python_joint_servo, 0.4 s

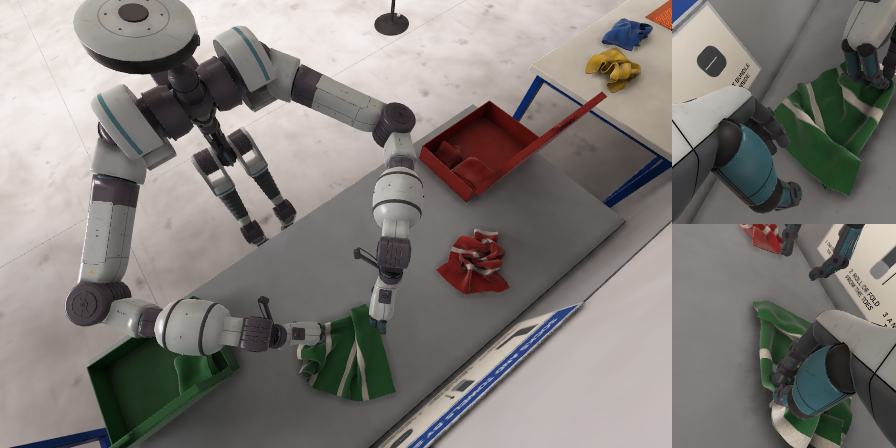R joints 83 45 -76 94 75 -49 -7, 752 -117 882, 0 0 -100, 60 80 0, 0, tips 22 49 152, 31 68 154, 6 65 153. L joints 88 38 -71 86 71 -57 1, 829 102 955, 0 1 -100, -72 69 1, 50, tips 21 -22 153, 30 -93 154, 6 -93 154. Torso joints 498. Base. Camera 942 -53 1988, -38 20 -90, 58 81 -7
right.servo_j([1.453, 0.786, -1.326, 1.647, 1.312, -0.853, -0.128])
right.gripper.move(0.000)
right.move_thumb(0.022, 0.049, 0.152)
right.move_index(0.031, 0.068, 0.154)
right.move_middle(0.006, 0.065, 0.153)
left.servo_j([1.533, 0.669, -1.239, 1.508, 1.241, -0.988, 0.018])
left.gripper.move(0.050)
left.move_thumb(0.021, -0.022, 0.153)
left.move_index(0.030, -0.093, 0.154)
left.move_middle(0.006, -0.093, 0.154)
torso.move(0.498)
base.move(0.000, 0.000, 0.000)

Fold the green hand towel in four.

right.servo_j([1.435, 0.857, -1.315, 1.709, 1.313, -0.855, -0.123])
right.move_thumb(0.025, 0.078, 0.139)
right.move_index(0.029, 0.049, 0.146)
right.move_middle(0.007, 0.057, 0.150)
left.servo_j([1.541, 0.696, -1.226, 1.544, 1.253, -1.011, 0.025])
left.gripper.move(0.051)
left.move_index(0.030, -0.094, 0.154)
